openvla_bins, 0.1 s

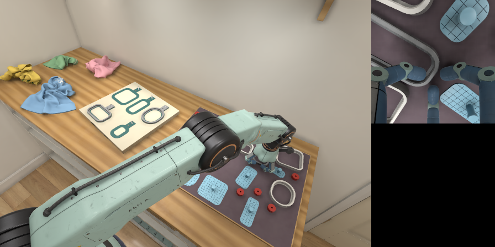R 320 175 836, 3 62 79, -54 67 -51, 24, tips 0 -20 133, 17 10 133, -18 10 133. Base. Camera 1551, 4 -69 -72

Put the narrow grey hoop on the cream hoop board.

128 130 130 128 128 128 44 128 128 128 128 128 128 128 128 128 128 128 128
